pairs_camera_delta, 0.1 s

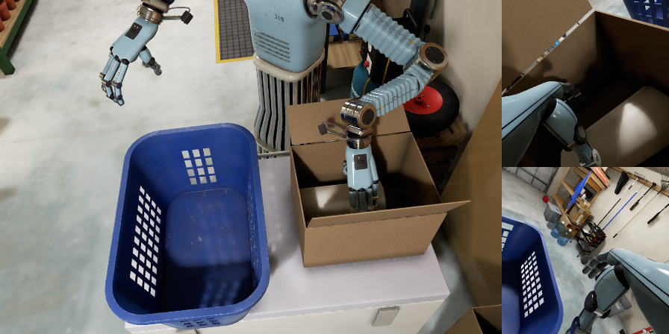R -290 -213 1041, 9 61 79, -65 64 -42, 108, tips 16 23 126, 25 155 127, 7 155 127, -11 156 122, -28 156 103. L 289 68 1175, 6 27 96, -11 -95 28, 108, tips 16 -9 119, 25 -170 118, 7 -170 118, -11 -171 113, -29 -167 91. Camera 1155, -9 -61 -79

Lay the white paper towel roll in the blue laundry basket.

R: position x=+0 y=+0 z=+0 | L: position x=-15 y=+1 z=+21 rotation rx=+2.0 ry=-0.3 rz=+0.2 thumb thumb_x=+0 thumb_y=-1 thumb_z=+1 index index_x=+0 index_y=+0 index_z=+0 middle middle_x=+0 middle_y=+1 middle_z=+0 ring ring_x=+0 ring_y=+0 ring_z=+0 little little_x=+0 little_y=-1 little_z=+0
